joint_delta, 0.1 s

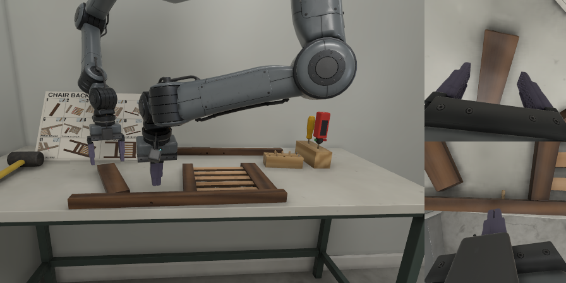R joints 5 17 -123 99 49 -65 12, -48 32 80, 13 24 -96, 88 -47 0, 0. L joints 1 68 -108 112 22 -43 -26, -41 327 61, 0 0 -100, 95 -30 0, 84. Torso joints 655. Base. Camera -413 -492 349, 72 65 -25, 67 -74 4

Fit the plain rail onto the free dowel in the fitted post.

R500500500500501500500505 L489465500491519475490500 B500500500
